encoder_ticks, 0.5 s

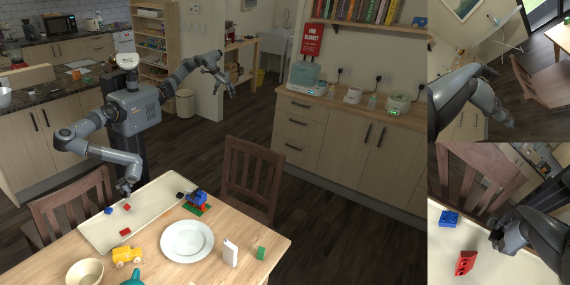R joints 45 89 -65 122 111 -93 -131, 343 -337 65, 0 0 -100, -99 15 0, 24, tips 15 30 122, 26 72 124, 6 71 125, -13 42 57. L joints 96 125 -69 115 -80 78 -151, 432 378 433, 1 0 -100, -97 -26 -1, 96, tips 17 13 122, 29 -106 123, 6 -107 125, -18 -107 121. Torso joints 606. Base. Camera 1451 -943 1106, -54 66 -52, 77 64 0
2562,3057,1308,3435,3307,994,562,24,15,30,122,26,72,124,6,71,125,-13,42,57,3145,3473,1258,3357,1134,2939,332,96,17,13,122,29,-106,123,6,-107,125,-18,-107,121,606,0,0,2048

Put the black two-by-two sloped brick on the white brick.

2559,3075,1365,3366,3473,1123,819,9,22,65,107,24,52,119,6,50,117,-13,43,56,3145,3473,1258,3357,1135,2939,332,96,17,13,122,29,-106,123,6,-107,125,-18,-107,121,606,0,0,2048
